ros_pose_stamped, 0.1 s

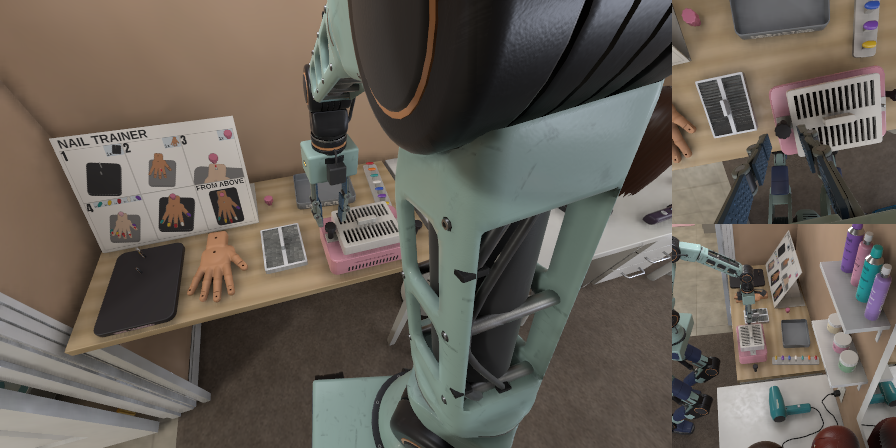R 423 122 155, -1 0 -100, 29 -96 0, 42. Base. Camera -2 131 600, 66 -3 -75, -5 -100 0
pose: {position: {x: 0.4226, y: 0.1216, z: 0.1547}, orientation: {x: 0.990, y: 0.144, z: -0.005, w: 0.001}}
gripper: {position: 0.0424}
base: {forward: 0.0000, left: 0.0000, turn_left: 0.000}

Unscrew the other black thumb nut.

pose: {position: {x: 0.4236, y: 0.1225, z: 0.1427}, orientation: {x: 0.988, y: 0.153, z: -0.005, w: 0.001}}
base: {forward: -0.0001, left: 0.0000, turn_left: 0.000}
